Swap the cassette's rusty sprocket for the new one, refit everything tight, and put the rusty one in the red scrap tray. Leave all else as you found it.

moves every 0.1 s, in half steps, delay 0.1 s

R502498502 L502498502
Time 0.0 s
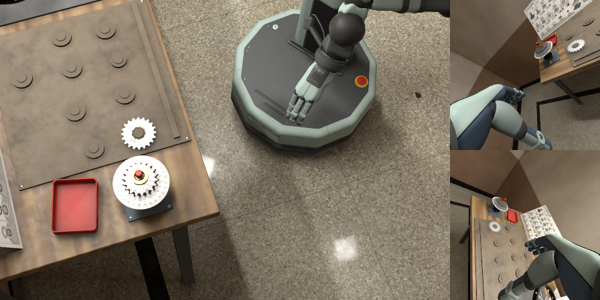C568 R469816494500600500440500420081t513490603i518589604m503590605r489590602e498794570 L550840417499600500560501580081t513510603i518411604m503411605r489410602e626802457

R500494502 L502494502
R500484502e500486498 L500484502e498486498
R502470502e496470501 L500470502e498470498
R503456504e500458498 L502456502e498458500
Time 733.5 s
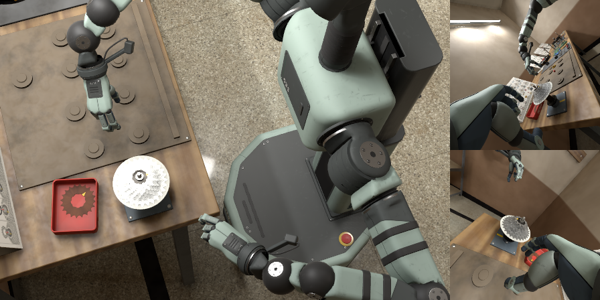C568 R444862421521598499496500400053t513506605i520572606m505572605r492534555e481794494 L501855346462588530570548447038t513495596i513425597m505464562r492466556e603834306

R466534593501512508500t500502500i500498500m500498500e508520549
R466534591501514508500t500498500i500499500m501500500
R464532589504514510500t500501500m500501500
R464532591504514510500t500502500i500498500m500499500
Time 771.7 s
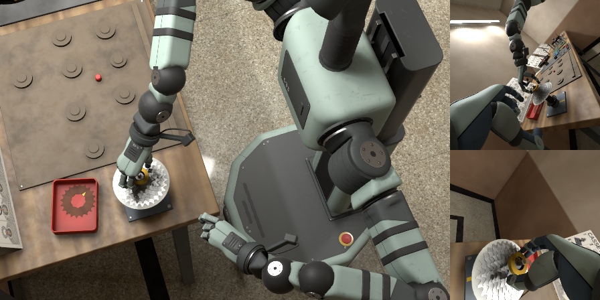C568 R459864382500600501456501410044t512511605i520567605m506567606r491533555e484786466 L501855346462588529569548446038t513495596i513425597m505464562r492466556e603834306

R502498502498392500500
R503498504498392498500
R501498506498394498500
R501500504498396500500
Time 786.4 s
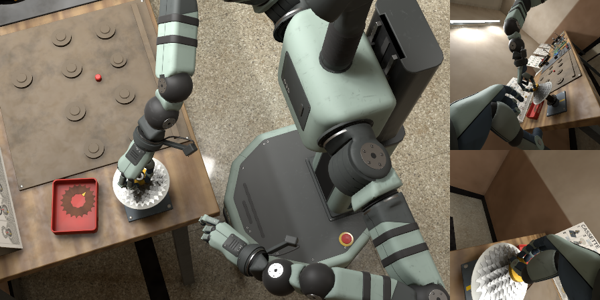C568 R459864379500600499429499429004t527538598i518552603m504556603r492536547e486786460 L501855345462588530570548447038t513495596i513425597m505464562r492466556e603834306

Rt493507498i499487496m501485495
Rm500486495
hold
hold
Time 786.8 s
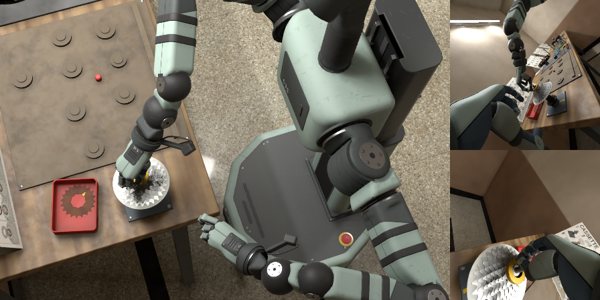C568 R459863379499600498429498429000t519545596i518550604m505554604r492536547e486786461 L501855346462588529570548446038t513495596i513425597m505464562r492466556e603834306

Rt497506496i499487495
hold
Rt497504498i499490496m500488494
Rt496491504i500500499m500497498r500499503
Rt495475507i501512501m500508500r500499504
Rt495468507i502517502m500513501r500499505
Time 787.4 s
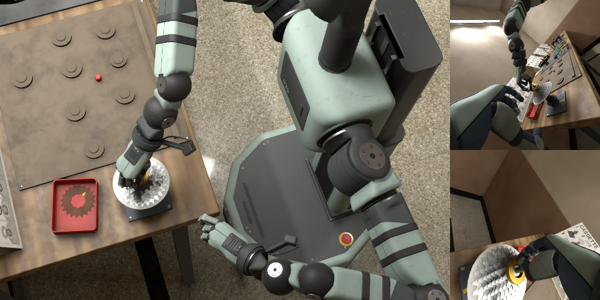C568 R459863379499600498429498429000t517542598i518551604m505555604r492535549e486786461 L501855346462588530570548446038t513495596i513425597m505464562r492466556e603834306

Rt495468506i502518502m501513501r500499505
Rt495473503i501510500r500499504
Rt496477502i500502500m500502501
Rt496481500r500500502
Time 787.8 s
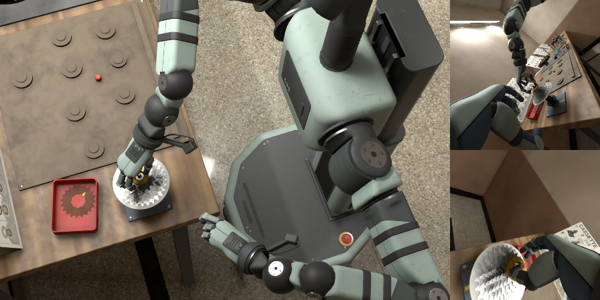C568 R459863381500600499429499430043t513512604i520568605m506568605r492534554e486786461 L501855346462588529569548446038t513495596i513425597m505464562r492466556e603834306

Rt500499500m500499500
Rt501508500
Rt502510501
Rt501507500
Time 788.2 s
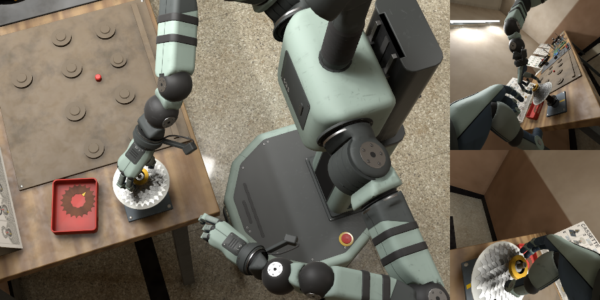C568 R459864381500600499429499429047t512507604i520567606m505567605r492534556e486786461 L501855346462588529569548446038t513495596i513425597m505464562r492466556e603834306

hold
hold
hold
R499500508
R496502513502500500500
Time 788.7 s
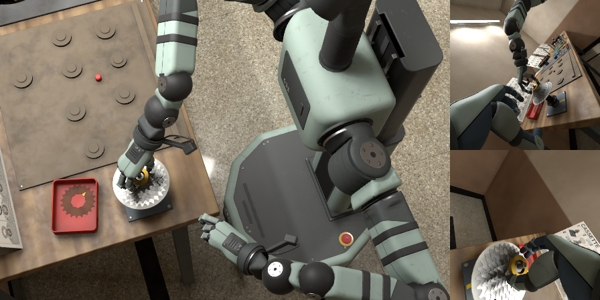C568 R459864380500600499429499429043t513512604i520567606m505567605r492534556e486786460 L501855346462588529570548446038t513495596i513425597m505464562r492466556e603834306

R496502511
R497500507
R501500504
hold
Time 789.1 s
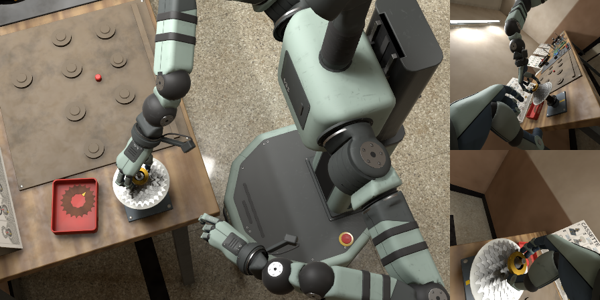C568 R458865382500600500429500429042t513512604i520567606m505567605r492534556e485786461 L501855346462588529570548446038t513495596i513425597m505464562r492466556e603834306

hold
Rt500501500i500498500m500498500
Rt500504500i500495500m500495500
hold
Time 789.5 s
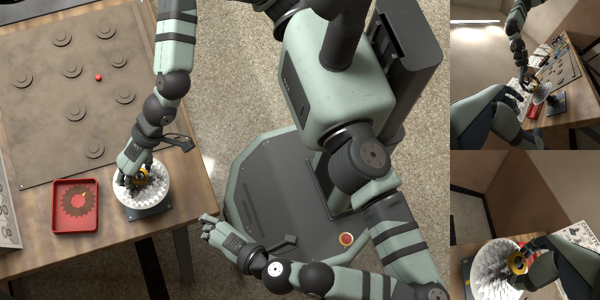C568 R459865382500600500429500429041t513512604i520566606m505566605r492534556e485786461 L501855346462588529570548446038t513495596i513425597m505464562r492466556e603834306

Rt500504500i500494500m500499500
Rt500499500i500494500
Rt500508499i499495499m500495499r500500499
Rt502525494i498487497m499487496r500500498
Rt504539485i498480494m499480493r500500497
Rt505542482i498477493m499477491
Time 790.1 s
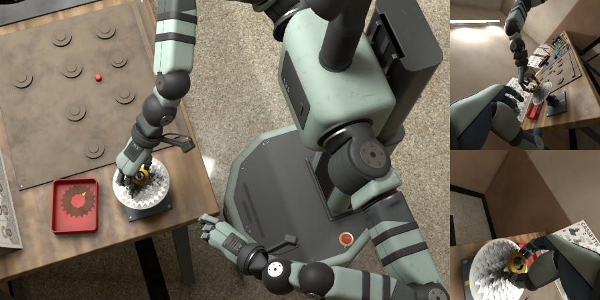C568 R458865382500600500429500429036t512515604i520563606m505565605r492534554e485786461 L501855346462588529570548446038t513495596i513425597m505464562r492466556e603834306

Rr500500498
Rm500478491r500500498
R503500504500500500500t505541481r500500498
Rr500500498
hold
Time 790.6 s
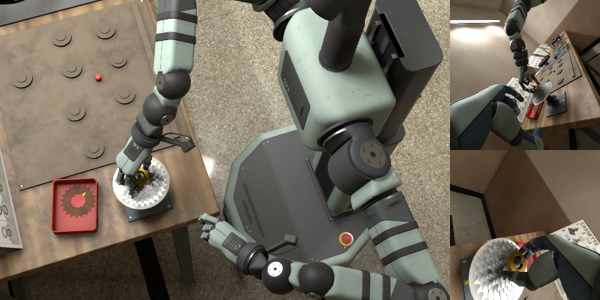C568 R458865382500600500429499430035t512516604i522563606m505564605r492534550e485786462 L501855346462588529569548446038t513495596i513425597m505464562r492466556e603834306

Rr500500498
Rt505539483i496478493m499479492
Rt503528491i497485496m500485495r500500501
Rt501509499i498496499m500496499r500500504
Rt501497500i499503499m501501499r500499505
Rt501496500m501502500r500500505
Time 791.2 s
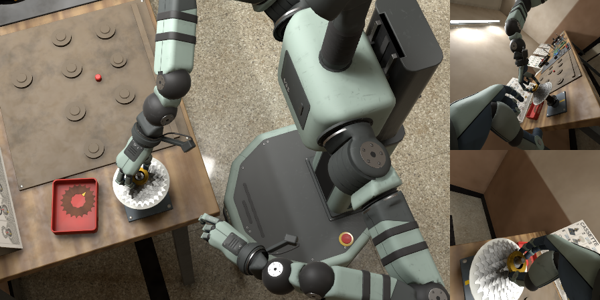C568 R458865382500600500429500429036t512516604i521564605m505565605r492534553e485786462 L501855346462588529570548446038t513495596i513425597m505464562r492466556e603834306

Rt500496500i499503500
Rt500496500i499502500
Rt500498500
Rt501500500i499501500
Rt500501500i500500501
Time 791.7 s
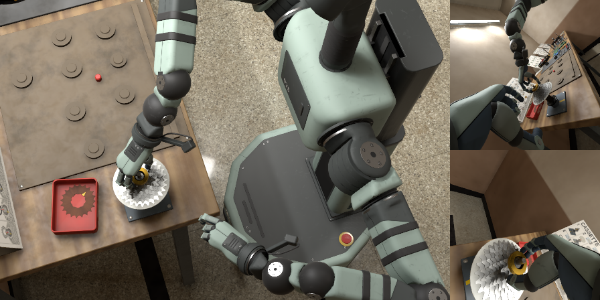C568 R459865382500600500429500429042t513512604i519567605m505566605r492534556e485786462 L501855346462588529570548446038t513495596i513425597m505464562r492466556e603834306

R502496502i500499500
R504496499
R504498497
hold
hold
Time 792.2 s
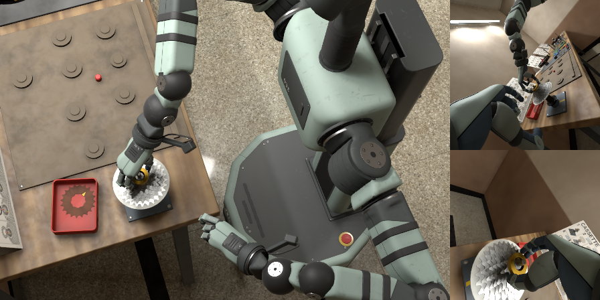C568 R459864381500600500429500429041t513512604i519566605m505567606r492534556e486786461 L501855346462588529569548446038t513495596i513425597m505464562r492466556e603834306

hold
R502498502
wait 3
Rt500504500i500497500m500496500
Rt500505500i500495500m500495500
Rt500501500m500494500
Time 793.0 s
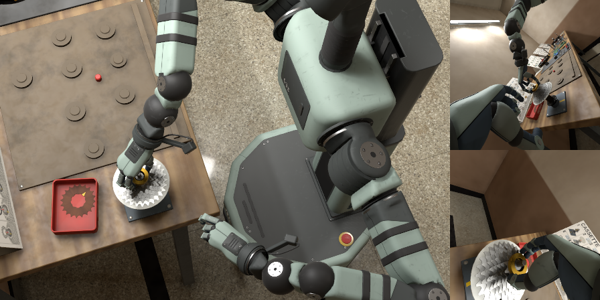C568 R459864381500600500429500429038t513513605i519564605m505565606r492534556e486786461 L501855346462588529570548446038t513495596i513425597m505464562r492466556e603834306

Rt500499500i500496500m500499499
Rt500508499m500495498
Rt502526494i499490498m499488496r500500498
R503498504t504541485i498483495m499480493
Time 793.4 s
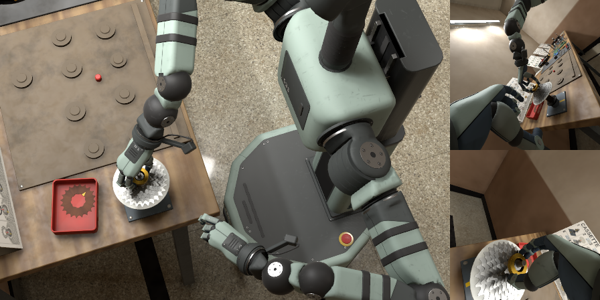C568 R459864381500600500429500429035t512514604i520561605m505563605r492534555e486786461 L501855346462588529570548446038t513495596i513425597m505464562r492466556e603834306

Rt505543481i498479493m499479492r500500497
Rt505543480i498477492m500479492
Rr500500498
Rr500500498
Rr500500498
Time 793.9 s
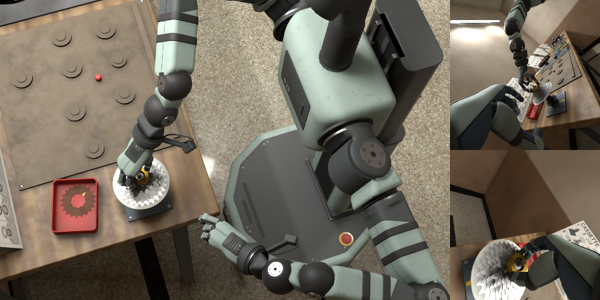C568 R459864382500600500429500429032t512516605i520561605m506561605r492534552e486786461 L501855346462588529569548446038t513495596i513425597m505464562r492466556e603834306

hold
R502498502500514500500t506543479r500500498
R502498502500536500500
R500498502500538500500
R500498502500522500500m498478491r500501498
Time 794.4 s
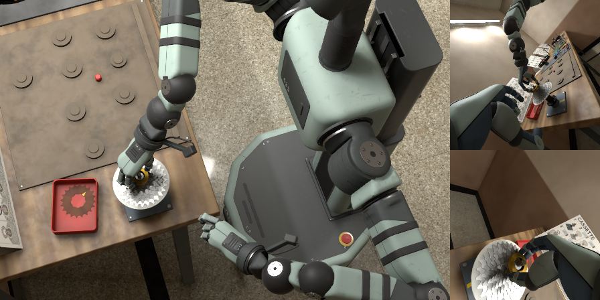C568 R459864381500600500421500439032t510517604i521561605m506562605r492534550e487785457 L501855346462588529570548446038t513495596i513425597m505464562r492466556e603834306

hold
Rt513543480
hold
R499498504500506502500t514543479i496479493r499501499
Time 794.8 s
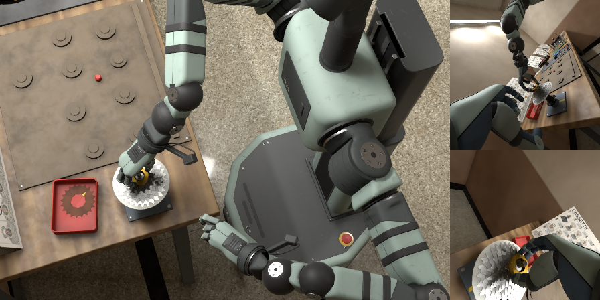C568 R459864381500600500415500447031t508517604i521560605m505562605r492535548e489785455 L501855346462588529570548446038t513495596i513425597m505464562r492466556e603834306

R501498504500518502500
R501498504500520500500
hold
hold
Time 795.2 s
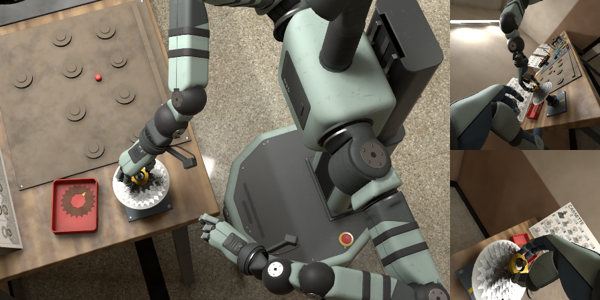C568 R459864381500600500411500454031t507517604i521560605m505562605r491536547e490784452 L501855346462588530569548446038t513495596i513425597m505464562r492466556e603834306

Rt516543478i496478492
hold
R500498502500508500500
R500498502500516500500
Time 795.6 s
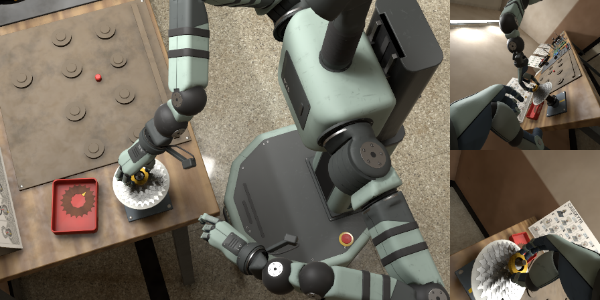C568 R459864381500600500411500454031t508517604i521561605m505562605r491536547e490784452 L501855346462588529569548446038t513495596i513425597m505464562r492466556e603834306

R502498500500518500500t516543478i497476492
hold
hold
Ri495475491m500482492
